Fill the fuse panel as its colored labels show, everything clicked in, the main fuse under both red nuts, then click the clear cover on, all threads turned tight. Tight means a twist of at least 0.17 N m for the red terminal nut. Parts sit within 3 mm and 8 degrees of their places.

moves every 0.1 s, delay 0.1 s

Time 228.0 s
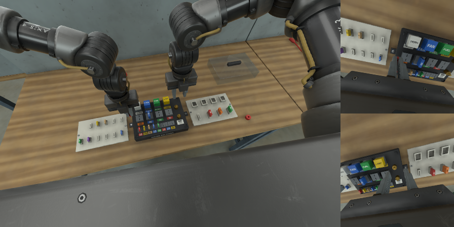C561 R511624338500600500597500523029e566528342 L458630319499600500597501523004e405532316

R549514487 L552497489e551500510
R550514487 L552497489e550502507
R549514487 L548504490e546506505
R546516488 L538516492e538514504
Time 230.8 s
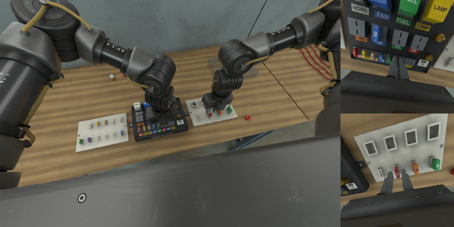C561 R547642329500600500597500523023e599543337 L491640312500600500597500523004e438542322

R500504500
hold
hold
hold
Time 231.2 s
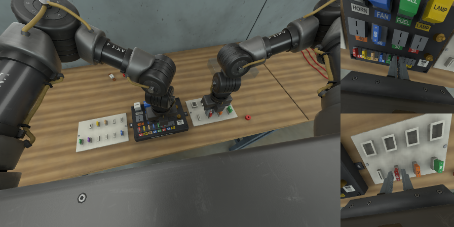C561 R547645329500600500597500523023e598545337 L491640312500600500597500523004e439542322

R501500500500500500477 L501498500500500500510
L501498500500500500509
hold
R500500499
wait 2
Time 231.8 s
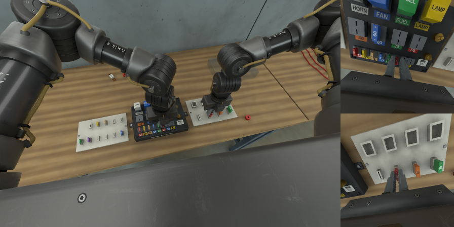C561 R547645329500600500597500523008e598545337 L491640312500600500597500523013e439542322

R500496500 L499497500
R500487500 L498490499
R496474500 L491483498
R490461499 L479479496
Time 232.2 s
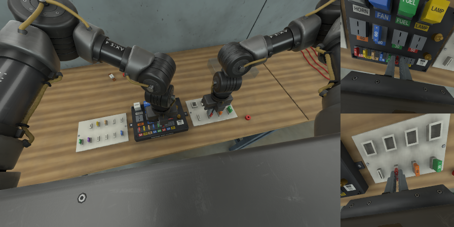C562 R547643329500600500597500523008e599543336 L491638312500600500597500523013e438541322

R475461499e478466504 L465483495500500500506
R458473499e458475510 L454494494e458490496
R446488500e446489514 L450504493
R442497500500500500500e439497512 L448507493
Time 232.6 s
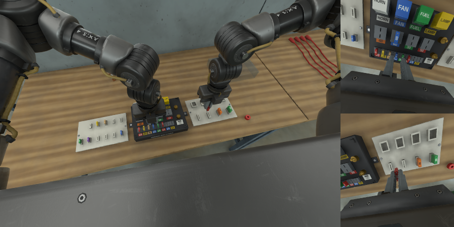C561 R537629329500600500597500523008e590531339 L478632310500600500597500523019e425535322

R442500499 L450507492
R442501498 L451506492
R445502498 L453508492
R448505499 L456513493
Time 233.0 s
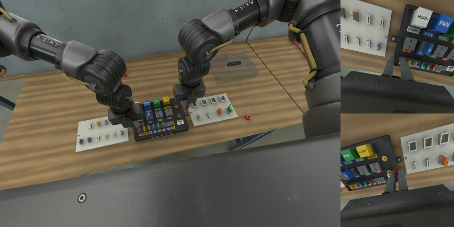C561 R513628328500600500597500523008e565531342 L457634307500600500597500523019e405536317

R461510500 L467517495
R481514500 L484517498
R496513500 L496513500
L502506500
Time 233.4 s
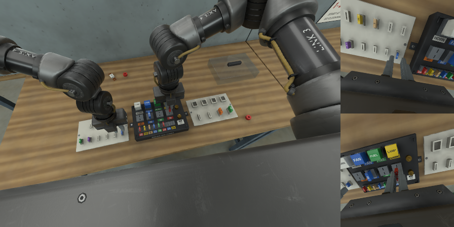C561 R498631328501600500597499523008e551535342 L444640305500600500597500523019e392542312

R502501500
hold
hold
hold
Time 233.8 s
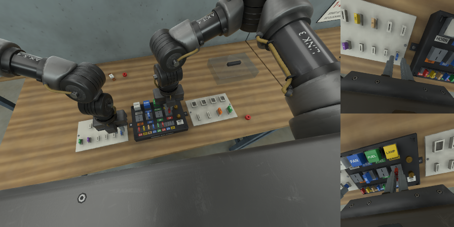C561 R497633328500600500597500523008e549536342 L443642305500600500597500523019e391543312

hold
hold
R500501500
R500502501
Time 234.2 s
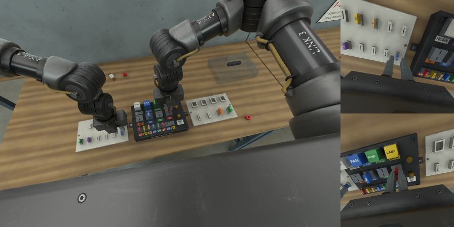C561 R497633328500600500597500523008e549536342 L443642305500600500597500523019e391543312

R500503501
R500504500
R500507500
R500509500e497504500
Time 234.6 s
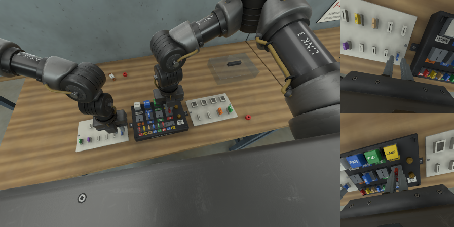C561 R497634328500600500597500523008e549537342 L443642305500600500597500523019e391543312

R501510500
R501511500
R501514500
R501514500
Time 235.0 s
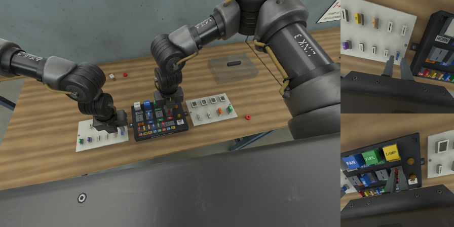C561 R497637329500600500597500523008e549539343 L443642305500600500597500523019e391543313

R501514500
hold
hold
R501508500 L500504502
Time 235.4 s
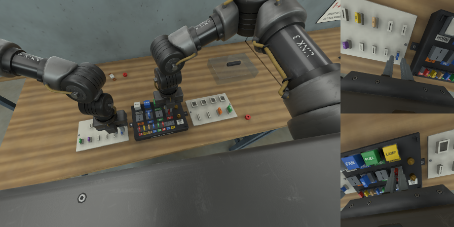C561 R497637329500600500597500523008e548539343 L443642305500600500597500523019e391544313

R501502500 L500507502
R501500500 L500509502e501505501
R501499500 L500509501e501504501
L500508499
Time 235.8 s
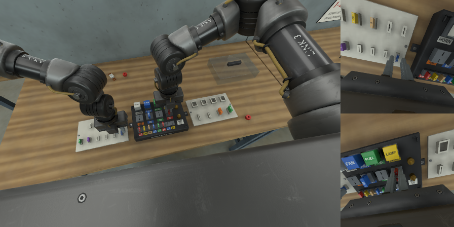C562 R497637328500600500597500523008e549539342 L444644305500600500597500523019e392545312

L501506499
hold
hold
hold
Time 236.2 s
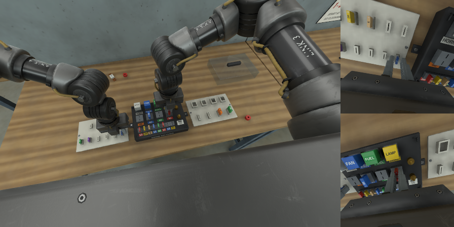C561 R497638328500600500597500523008e549539342 L444648305500600500597500523019e392548313

R501498500500500500510 L500500500500500500481
hold
hold
hold
hold
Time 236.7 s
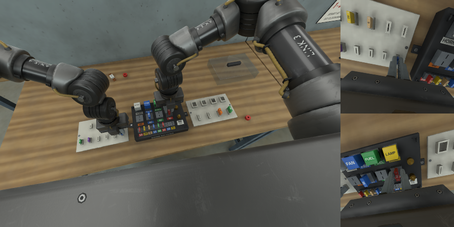C561 R497637328500600500597500523018e549539342 L443648305500600500597500523004e392548313

hold
R500496500 L500495500
R500489500 L500486500
R505477500 L506474501
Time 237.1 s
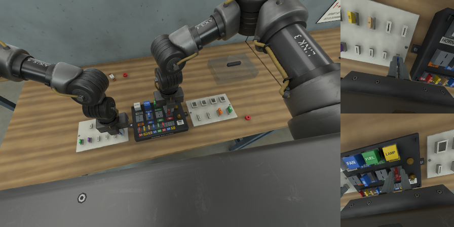C561 R497636328500600500597500523018e549539342 L443646305500600500597500523004e392547313

R515466501 L516463502
R530470502 L530465504
R546486504 L546478506e544479515
R555502505500500500505 L557492508e557491517
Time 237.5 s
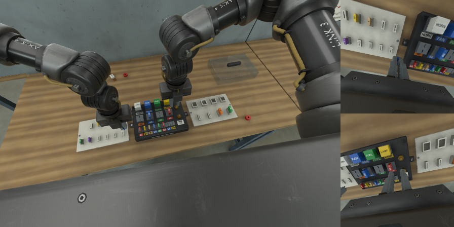C561 R506625329500600500597500523018e557530342 L452633307500600500597500523004e398536315

R557508506e553502496 L560498510e559498515
R556509505e553503494 L560500510e557502511
R554508504 L559500509e556504508
R554509503 L556503507e552506505
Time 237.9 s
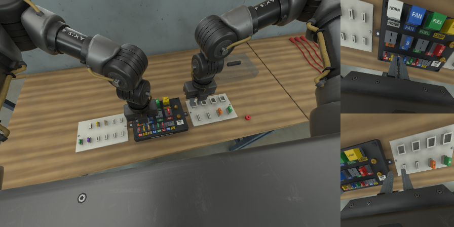C562 R528627331499600501597500523023e579530340 L476632310499600499597501523004e421534320

R556509504 L554505507e549507502
R557510504 L541509507
R556510505 L521514504
R554509505 L505513501
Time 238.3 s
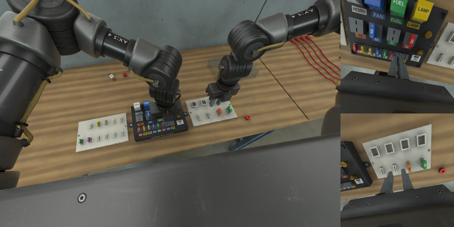C561 R552631333499600500597501523023e602534333 L495635313499600499597501523004e441537322

R550509505500500499500 L498507499
R540511503
R524515501e516509488
R509513501e505505497
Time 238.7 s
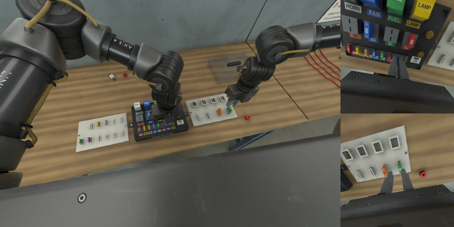C561 R571636335500600500597500523023e622538322 L496637313500600500597500523004e443540322

R502507501
hold
L500500500
hold
